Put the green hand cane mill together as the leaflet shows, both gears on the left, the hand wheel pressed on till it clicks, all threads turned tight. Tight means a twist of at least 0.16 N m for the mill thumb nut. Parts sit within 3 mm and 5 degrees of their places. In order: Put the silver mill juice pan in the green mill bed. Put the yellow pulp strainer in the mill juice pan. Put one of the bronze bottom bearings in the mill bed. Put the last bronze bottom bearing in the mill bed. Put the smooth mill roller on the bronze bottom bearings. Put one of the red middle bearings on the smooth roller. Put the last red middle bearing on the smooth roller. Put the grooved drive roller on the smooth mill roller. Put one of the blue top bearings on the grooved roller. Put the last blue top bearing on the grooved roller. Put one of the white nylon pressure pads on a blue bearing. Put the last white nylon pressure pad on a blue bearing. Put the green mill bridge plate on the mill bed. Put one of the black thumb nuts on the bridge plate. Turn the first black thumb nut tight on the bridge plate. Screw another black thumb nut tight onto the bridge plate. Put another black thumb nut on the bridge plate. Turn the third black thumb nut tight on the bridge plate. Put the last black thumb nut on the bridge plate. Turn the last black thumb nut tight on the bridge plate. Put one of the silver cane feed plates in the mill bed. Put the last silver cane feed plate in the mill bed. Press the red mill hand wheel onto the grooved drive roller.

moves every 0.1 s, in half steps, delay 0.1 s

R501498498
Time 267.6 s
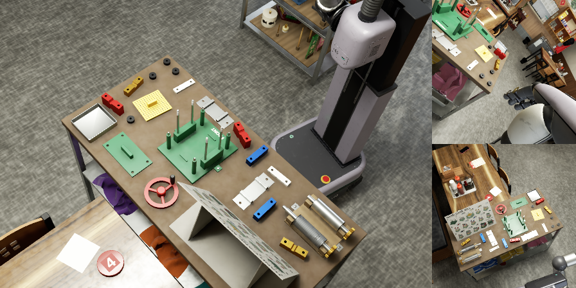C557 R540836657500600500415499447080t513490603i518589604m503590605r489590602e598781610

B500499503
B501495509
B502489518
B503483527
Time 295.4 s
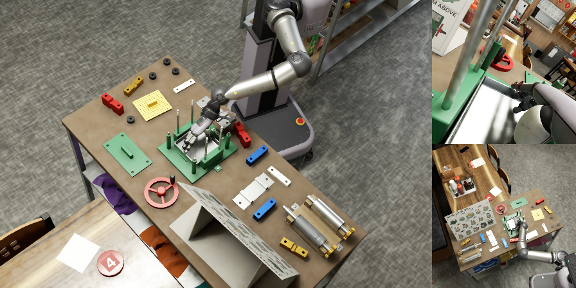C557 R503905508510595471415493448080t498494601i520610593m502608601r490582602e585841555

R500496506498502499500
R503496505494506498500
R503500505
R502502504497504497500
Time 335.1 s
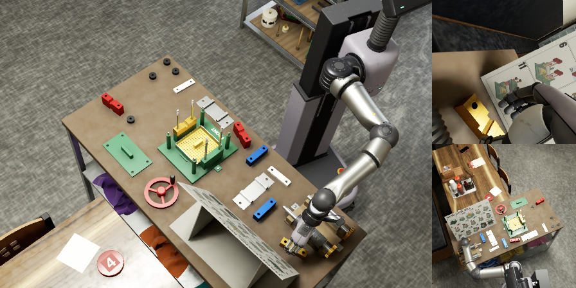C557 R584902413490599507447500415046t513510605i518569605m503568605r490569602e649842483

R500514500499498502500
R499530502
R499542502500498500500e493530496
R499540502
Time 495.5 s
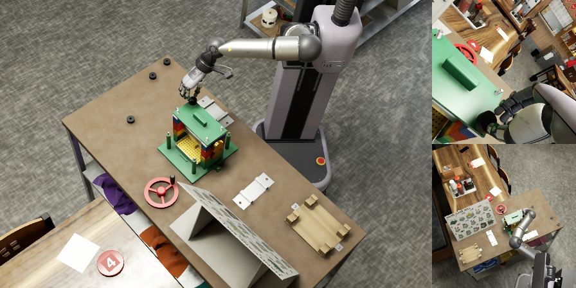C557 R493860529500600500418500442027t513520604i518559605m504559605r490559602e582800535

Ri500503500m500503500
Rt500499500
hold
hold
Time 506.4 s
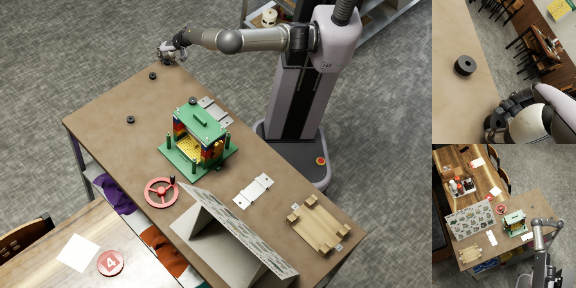C557 R465910612500600500404500529022t512521606i518554607m503556608r490573602e524822560

hold
R501468498500496500500
R504436493500490500500
R511404475500480500500
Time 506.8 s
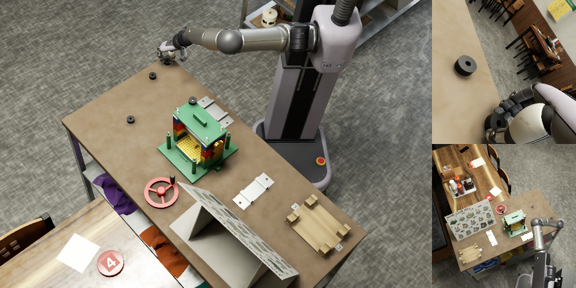C557 R465908612500600500404500528021t510522606i518555607m502557608r490573602e525820558

R518390455500472500500
R526392433500466500500
R532402417500464500500
R535414404500462500500
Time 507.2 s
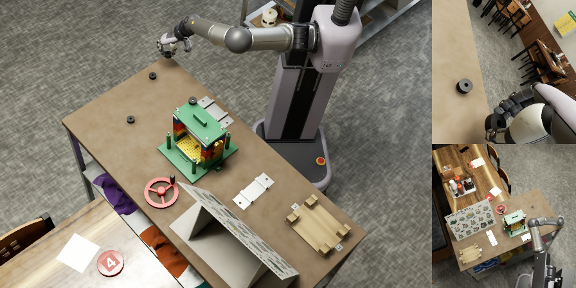C557 R468889604500600500401500511021t510522606i518555607m502557608r490573602e535811551

R537422395500462500500
R539430389498462499500
R541434387498462499500
R542440386500462497500
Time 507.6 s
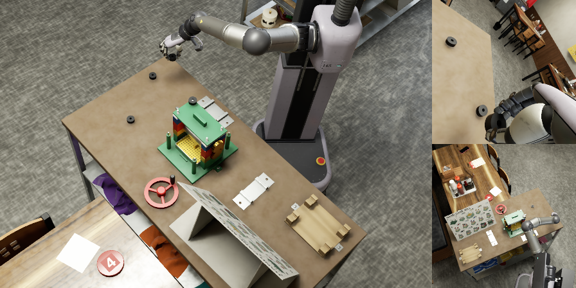C557 R474876585500600500401500488021t510522606i518555607m502557608r490573602e549804543

R542442386501462498500
R542446383500462500500
R543450382500462500500
R543452382498462499500
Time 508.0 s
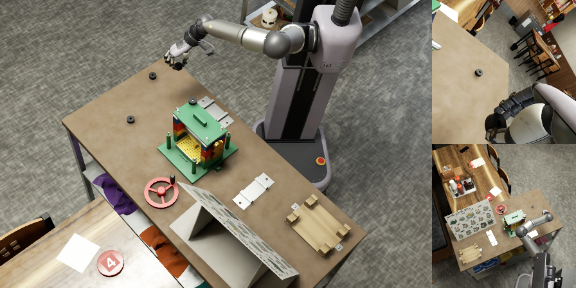C557 R482865562500600500407500463021t510522606i518555607m502557608r490573602e564801537

R544454380498462499500
R543456379498462499500
R543458379500462500500
R544462380500462500500
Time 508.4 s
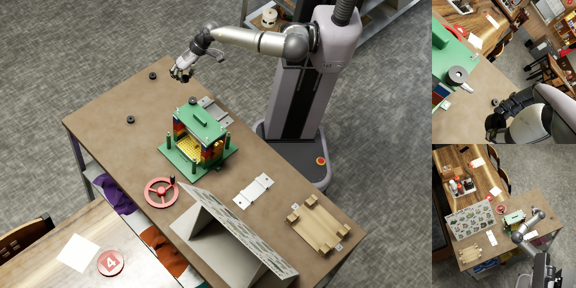C557 R489857541500600500418500442021t510522606i518555607m502557608r490573602e576801534

R543464379500462500500
R544468377498462499500
R545470376498462499500
R545476376498464499500
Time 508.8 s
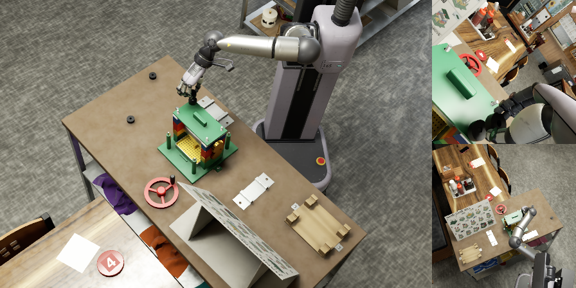C557 R496852521500600500432500427021t510522606i518555607m502557608r490573602e584801533

R545482376500464500500
R544496377499462502500
R542512383499462502500
R534538411497468500500
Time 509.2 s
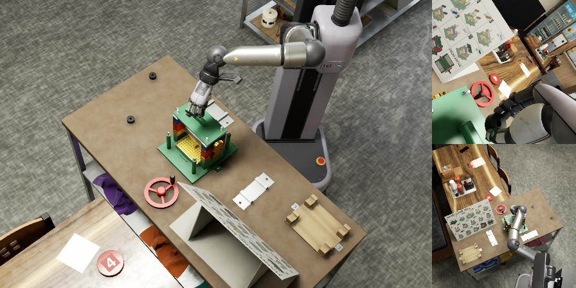C557 R503850499500600501450501413021t510522606i518555607m502557608r490573602e586804532

R524556441498476499500
R513548472498486499500
hold
R503506500
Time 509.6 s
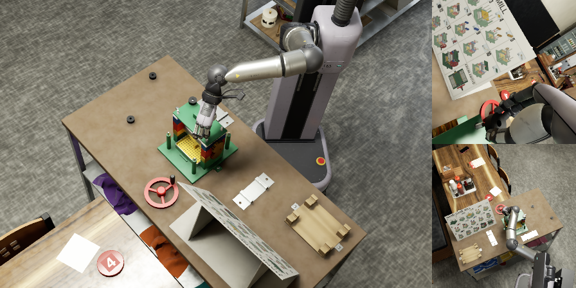C557 R507858489501600500463500407021t510522606i518555607m502557608r490573602e584807530

hold
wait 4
R502496504
hold
R502498504
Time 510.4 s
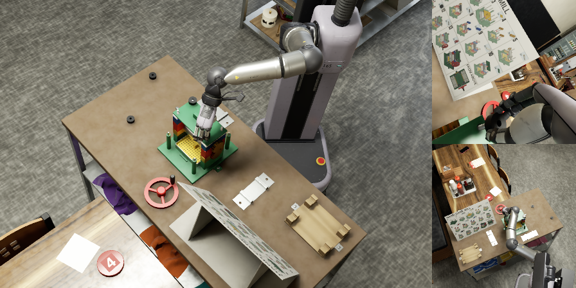C557 R507858489500600500463500407021t510522606i518555607m502557608r490573602e584807530

R503498503
hold
hold
R507500501498500506500
R511502499497500510500
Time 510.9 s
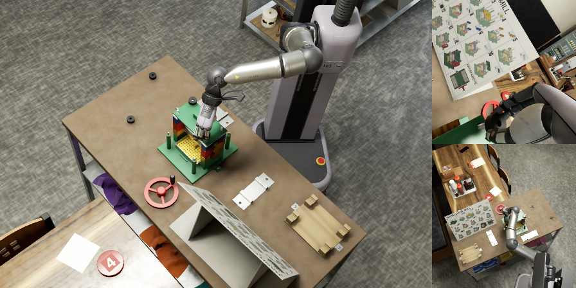C557 R507859489499600499463499407021t510522606i518555607m502557608r490573602e585807530

R511506499
R507506501
R503510503
R502514501
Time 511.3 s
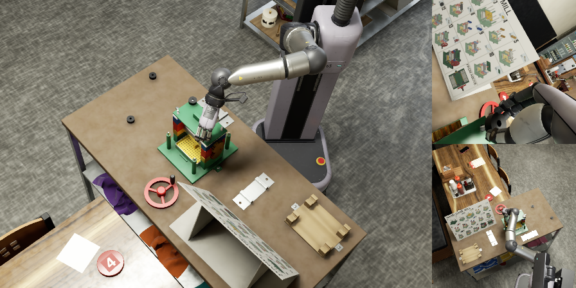C557 R508860489496600498463497407021t510522606i518555607m502557608r490573602e587808529

R502512501
hold
hold
hold
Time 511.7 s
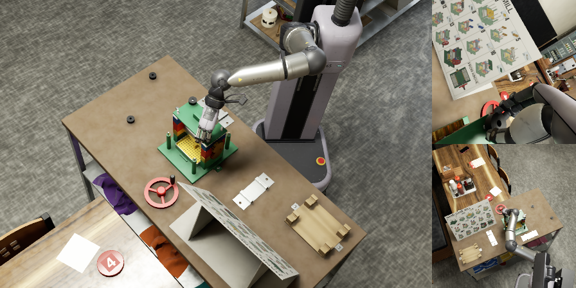C557 R508862489496600498463497407021t510522606i518555607m502557608r490573602e587808529

hold
R502504501499500502500
R502510501500500503500
hold
hold
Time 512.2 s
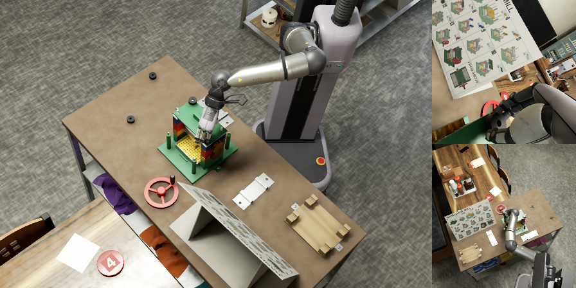C557 R508863489495600498463497407021t510522606i518555607m502557608r490573602e588808529

hold
R499510492502500494500t502503500i499493499m501493498
R501514483503500490500t500501500i500500501m500500501
R517516467503500490500t500499500i500502500m500502500r500502500
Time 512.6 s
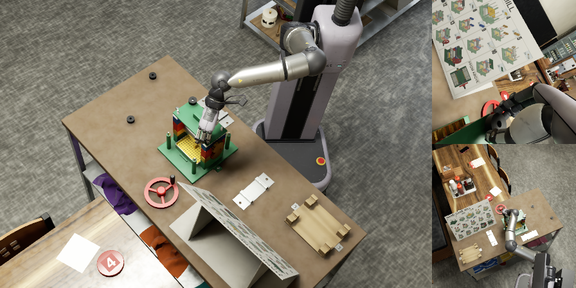C557 R508863488497600499463498407024t509518606i517553607m503556608r490573602e586809528

R539512457t500501500i500505500m500504500r500503500
R560504470t501501499i500506499m500505499r500505500
R568500497t502499499i500508499m500507499r500508500
R540496537t502496498i500508498m500506498r500509500
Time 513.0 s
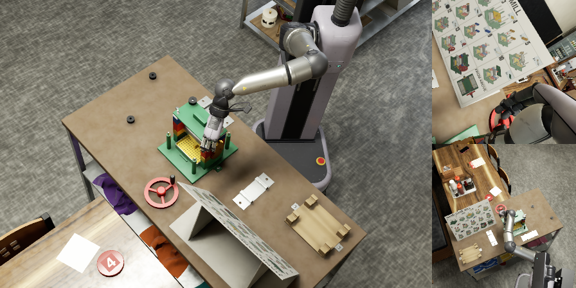C557 R516865483500600500463500407031t510517606i518559606m503561608r489579603e592810528

R498496558t502498499i500504499m501503498r500504500
R446498564t502500499m501500498r500499499
R411500553i500499500r500495499
R403498528t501501500m500499500r500494500
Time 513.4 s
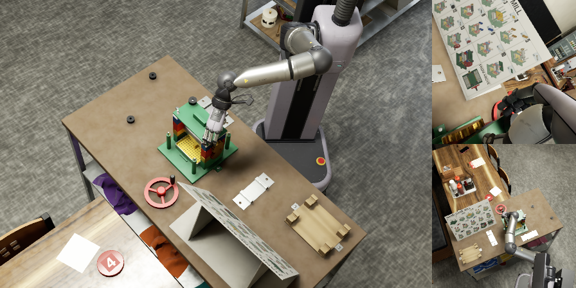C557 R512865492500600500464500407039t512515604i518563605m506571606r489581602e588807529

R408500506m498491499r500494500
R449500480i499494499m499493499r500493500
R503498450m500498500r500493500
R562498437i500499500r500493500
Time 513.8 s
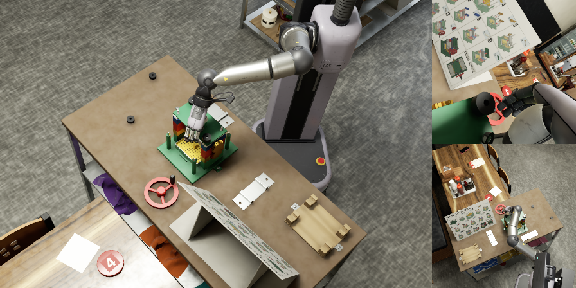C557 R500865490501600500463500407034t512516604i518562605m503562605r490573602e578809528

R596496445m500501500r500493500
R604498473r500493500
R595496497t512511501r500495500
R548500530t505506500e548494509
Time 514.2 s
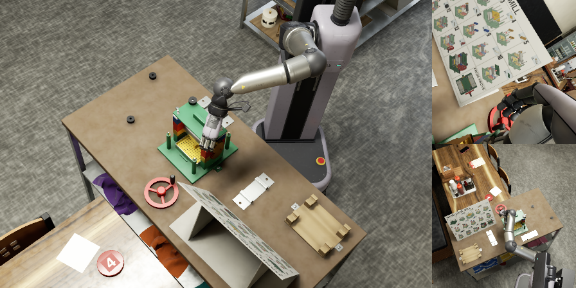C557 R516865483500600500463500407035t512514605i518562605m504563605r490564602e592810529

R497498556t501502500
R443498564
R411498555
R398500534
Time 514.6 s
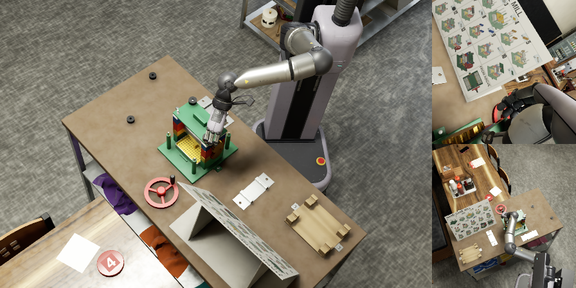C557 R512865491500600500464500407036t513516605i518562605m505568606r490570603e588808529

R407500513m499494499r499492499
R450498481r500497500
R504498449r500499500
R562498437
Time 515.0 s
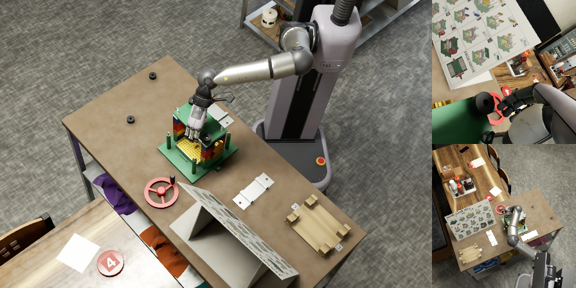C557 R500865490501600500463500407033t513516605i518562605m504562605r490562602e578810528

R596498445r500501500
R604498473
R596496495t511510500
R548498530m500501500
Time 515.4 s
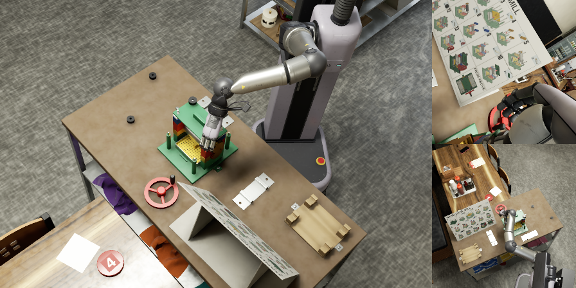C557 R517865483500600500463500407035t512515605i518562605m504562605r489563602e592810528

R496498557t501501500
R441498566
R411498555
R398500534t499500500
